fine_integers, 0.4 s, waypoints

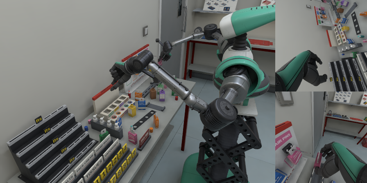R 552 -478 1013, 48 -11 -87, -22 -98 0, 45, tips 15 16 124, 21 78 125, 4 76 125, -12 71 121, -28 72 109. L 536 452 1250, 64 27 -72, -38 92 1, 24, tips 15 -20 124, 15 -74 126, 6 -43 74, -10 -40 66, -22 -39 59. Base. Camera 162 1148 1675, 30 -81 -51, -94 -34 -3
55198,-47798,101294,29679,-3356,7870,4547,1498,1640,12435,2129,7811,12535,368,7562,12492,-1233,7075,12149,-2771,7236,10929,53594,45183,125005,-4598,23378,1936,2372,1455,-2002,12415,1488,-7406,12572,631,-4341,7382,-985,-4020,6609,-2150,-3871,5930,0,0,0

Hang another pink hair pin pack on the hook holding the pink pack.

57129,-48737,101149,29645,-3167,7953,3066,1594,2676,12307,2099,7035,12440,383,7208,12417,-1236,7125,12153,-2763,7274,10928,53608,45235,124964,-4601,23385,1936,2402,1468,-1990,12415,1528,-7385,12497,628,-4405,7352,-993,-4046,6551,-2128,-3859,5928,16,8,2
